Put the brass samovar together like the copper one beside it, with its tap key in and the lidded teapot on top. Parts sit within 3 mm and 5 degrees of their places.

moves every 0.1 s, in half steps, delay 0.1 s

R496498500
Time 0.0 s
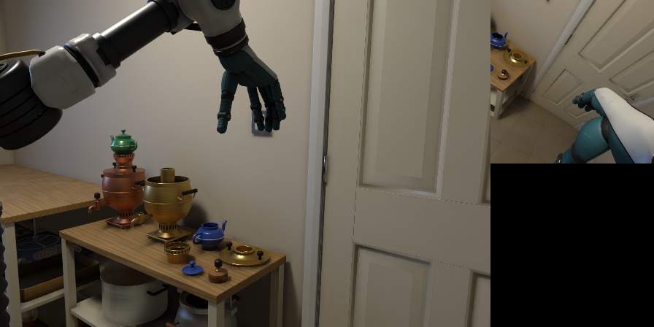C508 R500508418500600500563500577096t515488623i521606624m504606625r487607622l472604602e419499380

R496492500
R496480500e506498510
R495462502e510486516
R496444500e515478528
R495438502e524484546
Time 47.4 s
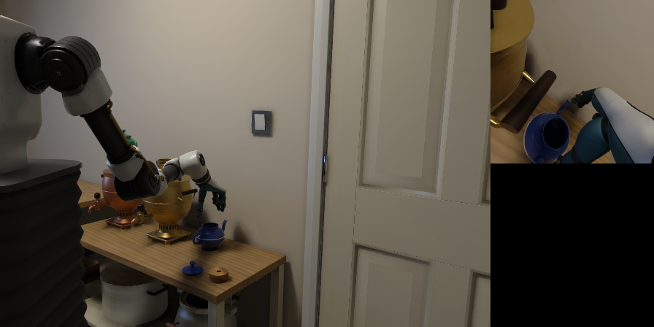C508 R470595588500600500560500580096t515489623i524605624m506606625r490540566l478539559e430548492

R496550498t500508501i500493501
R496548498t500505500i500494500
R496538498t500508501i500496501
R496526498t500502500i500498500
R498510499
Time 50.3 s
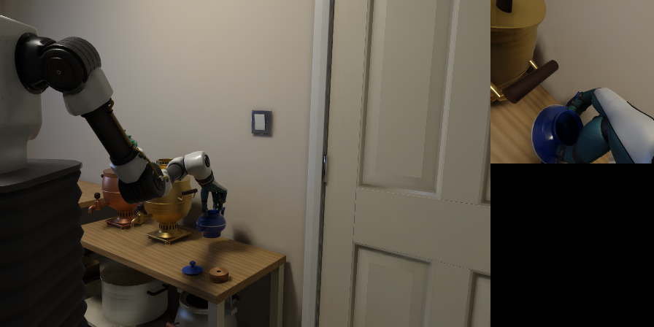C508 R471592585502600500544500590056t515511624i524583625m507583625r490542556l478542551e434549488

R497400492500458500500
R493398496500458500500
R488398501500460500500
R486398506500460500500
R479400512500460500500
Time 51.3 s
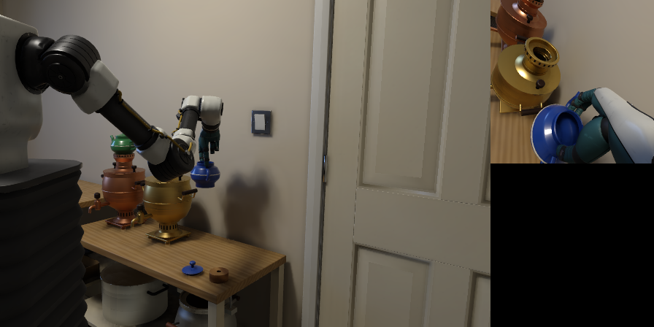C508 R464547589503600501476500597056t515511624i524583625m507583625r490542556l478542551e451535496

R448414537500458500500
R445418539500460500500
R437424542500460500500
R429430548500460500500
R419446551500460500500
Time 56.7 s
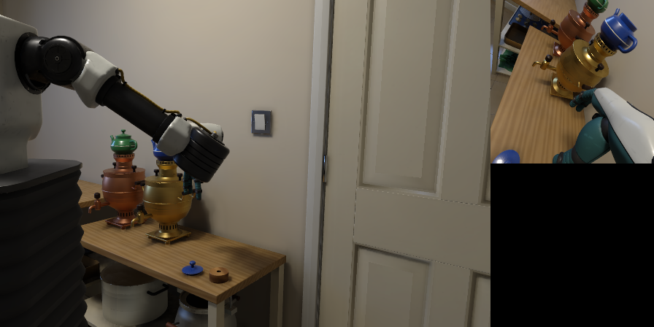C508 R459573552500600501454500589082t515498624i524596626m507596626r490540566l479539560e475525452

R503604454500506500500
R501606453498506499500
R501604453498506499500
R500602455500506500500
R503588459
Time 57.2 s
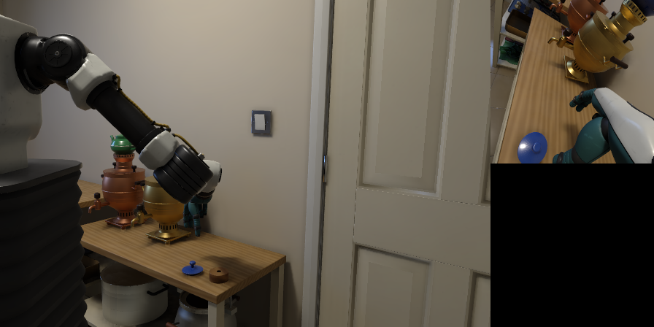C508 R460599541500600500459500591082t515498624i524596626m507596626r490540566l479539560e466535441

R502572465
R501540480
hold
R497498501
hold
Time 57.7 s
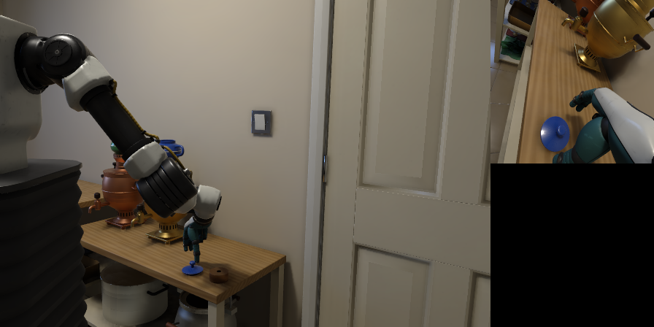C508 R461614534499600500461499592082t515498624i524596626m507596626r490540566l479539560e460540437

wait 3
R499498502
hold
R498498504500502500500
hold
R497498501
hold
R498508499
R499528502
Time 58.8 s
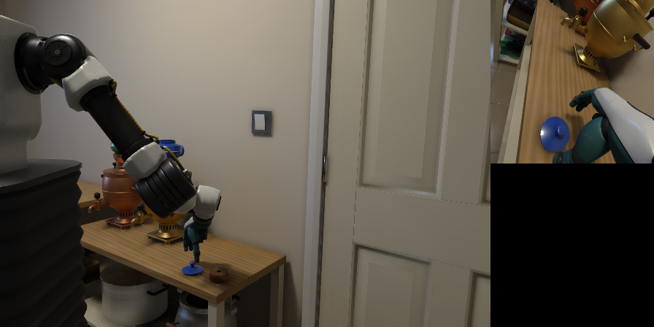C508 R461614534500600500461499592082t515498624i524596626m507596626r490540566l479539560e460541438

R499544502499500497500
R496550503
R496544500
R496534500
R498520499
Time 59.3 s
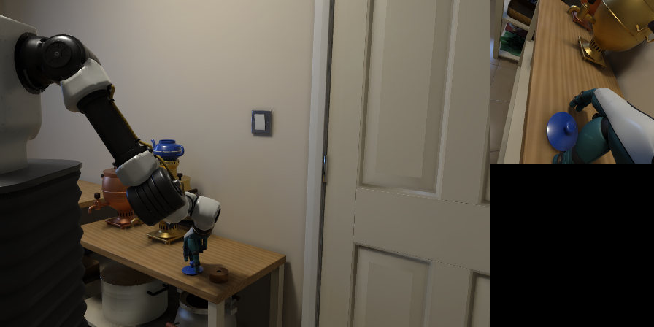C508 R460624534500600500461500592082t515498624i524596626m507596626r490540566l479539560e453546441

hold
hold
hold
R499498502t500512500i500489500m500488500
R500500500
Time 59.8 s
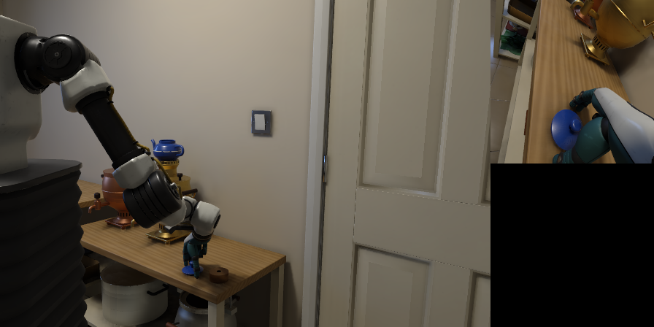C508 R460627534501600500461500592081t515498625i524595626m507595626r490540566l479539560e452547442

Rt500511500i500490500m500488500
Rt500504500i500491500m500499500
Rt500505500i499499500m500498499l500501499
Rt500512500i499497500m500495499r500500497l501501498
Rt501518499i499494500m500492499l501500497
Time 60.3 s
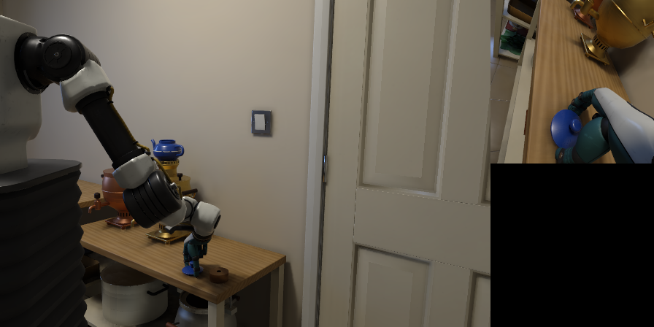C508 R461627534501600500461500592063t515507625i524585626m507585625r490540566l478539559e452548442

Rr500500497l501500497
Rt501518498i499492499m500491498r500500497
R497496501i499491499m500490498r500500497l501500498
R497492501r500500497l500500498
R498478504r500501497l500500498
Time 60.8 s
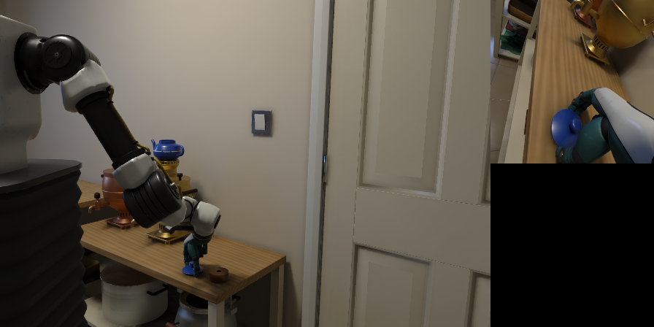C508 R461627534501600500461500592061t515508624i524585625m507584625r490540561l479539555e452547442

R497456510
R498432521r500501498l500501498
R497410534500502500500
R497394546498504499500
R496388549498504499500i500492500r500501499l500501499
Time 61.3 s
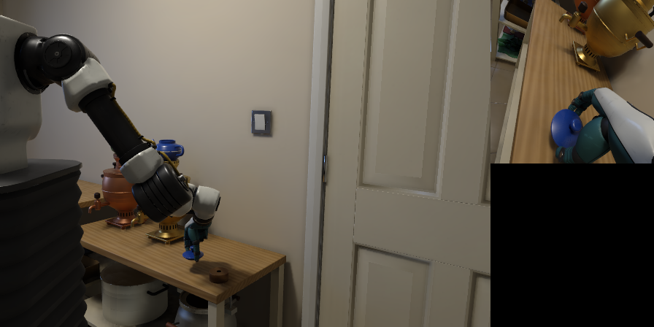C508 R461613538501600500462500593061t515508624i524585625m507584625r490541557l479540552e457544441

R497388552500504500500
R495390551
R494390553500502500500m499491499r499501499l500501499
R492390552
R489390553500502500500
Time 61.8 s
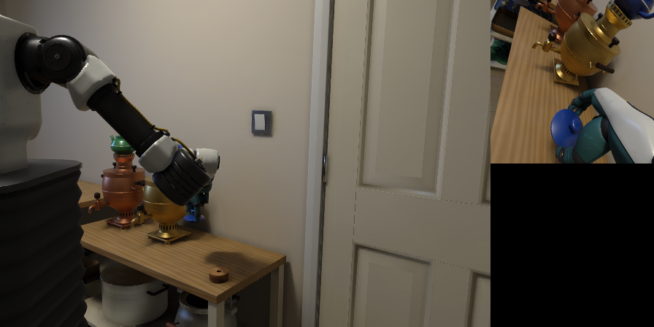C508 R460586551501600500465501594061t515509624i524585625m506584625r490542556l478542551e466537448

R489388553500502500500
R487388554
R485390553
R482392554
R480392555
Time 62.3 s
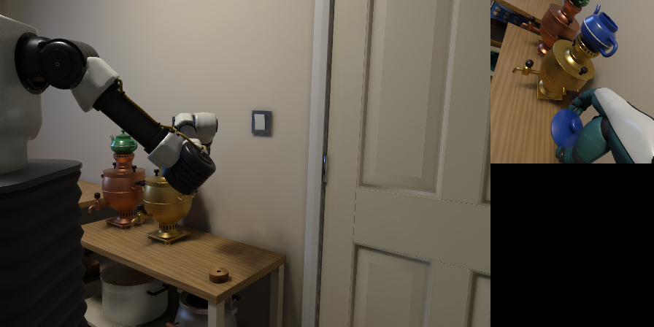C508 R457560564501600500466501594061t515509624i524585625m506584625r490542556l478542551e467534463

R476394557
R471396559
R464402563500498500500
R458408566
R450418573500496500500
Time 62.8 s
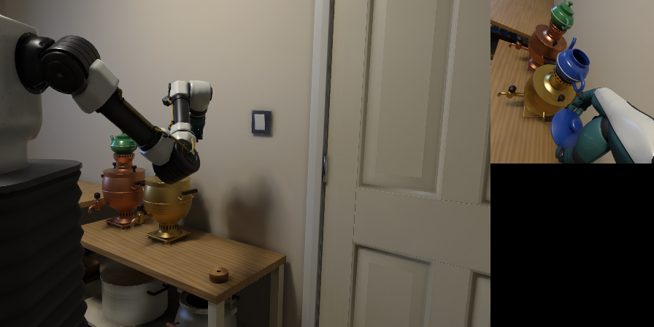C508 R451536578501600499465501594061t515509624i524585625m506584625r490542556l478542551e455535490

R442432581
R435450586499496497500
R429470590499496497500
R429488590501496498500
R432506587
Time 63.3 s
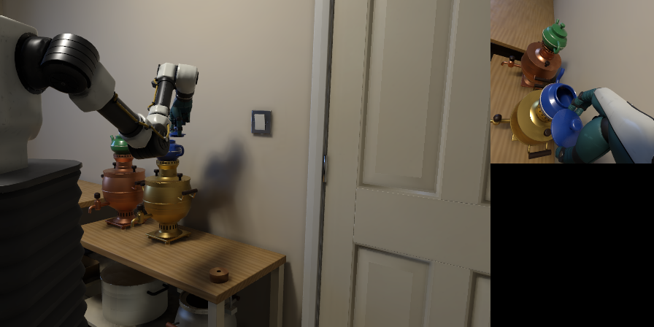C508 R436523599501600498462502592061t515509624i524585625m506584625r490542556l478542551e431525518

R443514574503498499500
R456516556
R474510534
R488504514
hold
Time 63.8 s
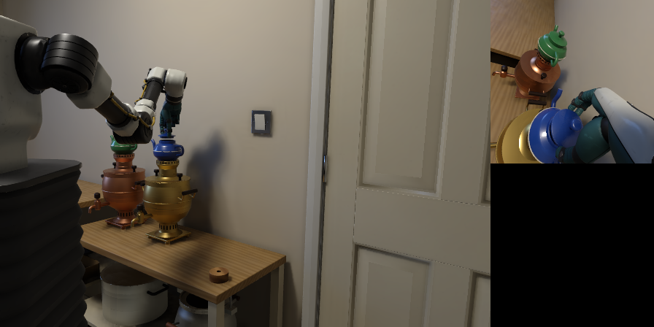C508 R425526614501600498460502592061t515509624i524585625m506584625r490542556l478542551e418516527

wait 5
R497496496
hold
hold
R497496496
hold
R497498496
R499500497
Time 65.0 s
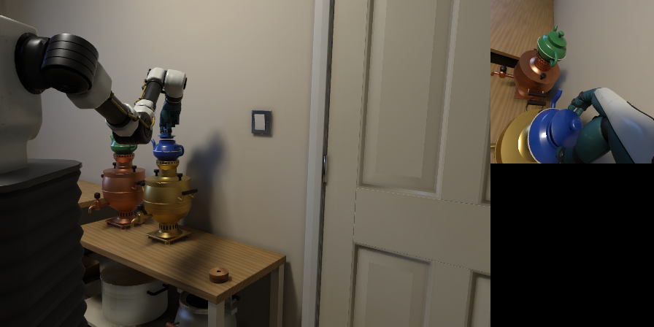C508 R425527614501600499461501592061t515509624i524585625m506584625r490542556l478542551e417516527

R499504497t500517499i499491500m501491499r500501500
R499506497
R497510496
R497510496
R497510496
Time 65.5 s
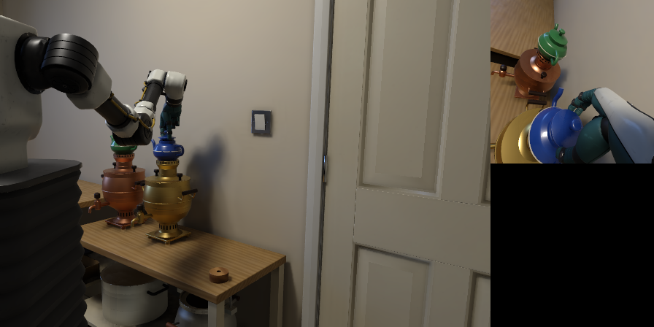C508 R426529614501600499461501592061t515508624i524585626m507584625r490543556l478542551e417517526

R499506497
R499502497
hold
R496498498
hold
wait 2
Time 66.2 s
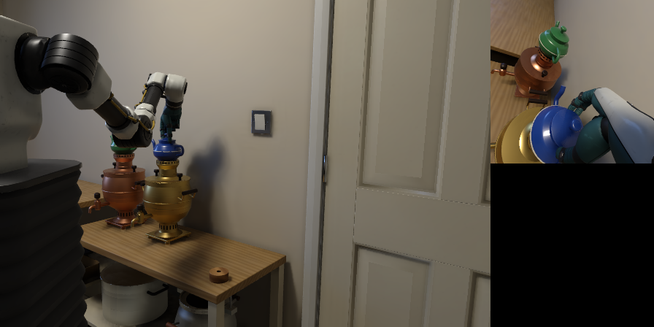C508 R426531614501600499461501592061t515508624i524584626m507584625r490543556l478542551e418518525

Rt501509500i499496500m500496500
R497496496t499500500i500499500m500499500
R497494496t500498500i500502500m500502500
R497492496t500496500i500504500m500504500
R498482499t500491500i500511500m500512500r500499502l500499501
R502470496500502500500t501481498i500517499m500521499r500500504l501497503
R513454491500506500500t501485498m499516499r500499504l500499504
R529444481500510500500r500497504l501499503
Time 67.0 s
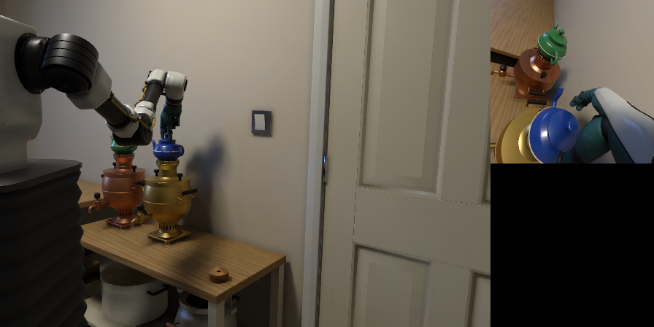C508 R426527614501600499461501592095t515491624i524601625m507602625r490543559l478540553e418517526

R551440469500510500500i500503499r500498504l501499505
R567446455500510500500r500499505
R573466438500504500500r500501503l500500504
R567490424500498500500i500501500r500500502l500500502
R554510413500492500500
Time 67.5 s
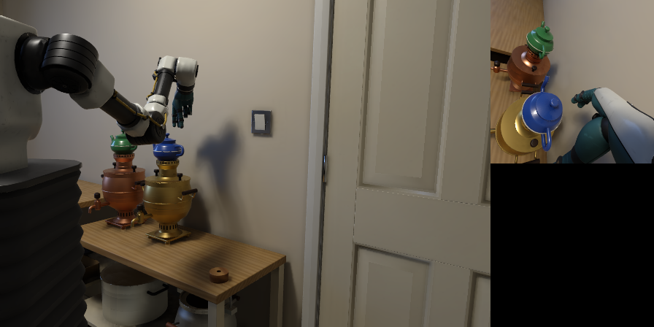C508 R440517604501600499467501595096t515487623i524605624m506606625r490541565l478539559e427516525

R538520410500490500500
R524522416498490499500
R512516430497492501500
R503506459
hold
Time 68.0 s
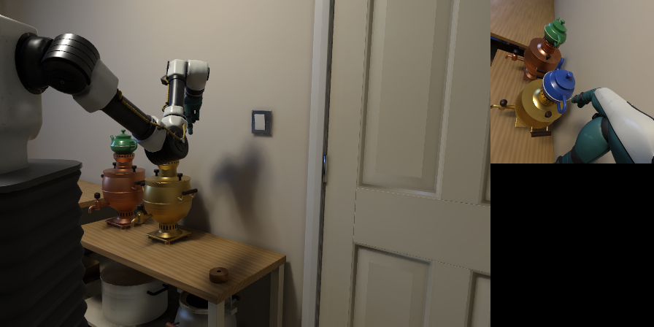C508 R449521585501600499461501592096t515487623i524606624m506606625r490540566l478539560e445526509

R496498498
hold
hold
hold
hold
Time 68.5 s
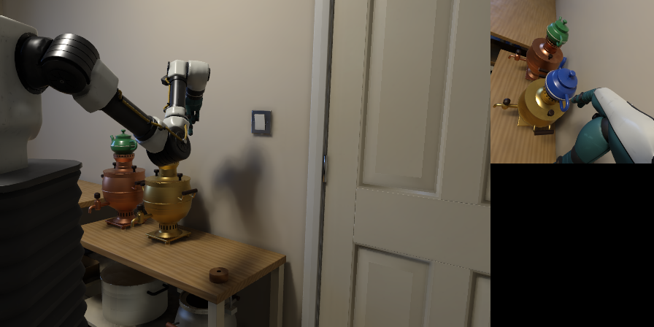C508 R448522584501600499461502592096t515487623i524606624m506606625r490540566l478539560e447527507

R500496496
hold
hold
hold
hold
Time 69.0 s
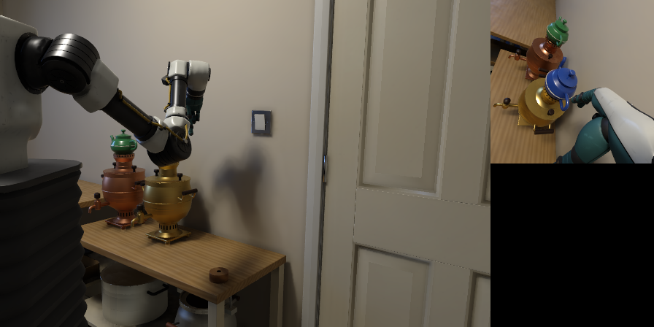C508 R449522584501600499461502592096t515487623i524606624m506606625r490540566l478539560e448527507

hold
hold
hold
hold
hold
